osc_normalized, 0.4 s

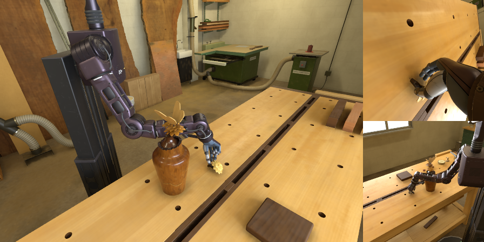R 516 -210 39, 7 -46 -89, 52 78 -36, 27, tips 13 20 105, 20 59 105, 5 59 105, -8 34 56, -18 33 50. Camera 413 -886 607, -3 88 -47, 100 1 -4

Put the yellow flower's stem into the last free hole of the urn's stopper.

[0.001, -0.014, -0.032, 0.000, 0.000, 0.000, 0.34, 0.000, 0.000, 0.000, 0.000, 0.000, 0.000, 0.000, 0.000, 0.000, 0.000, 0.000, 0.000, 0.000, 0.000, 0.000]
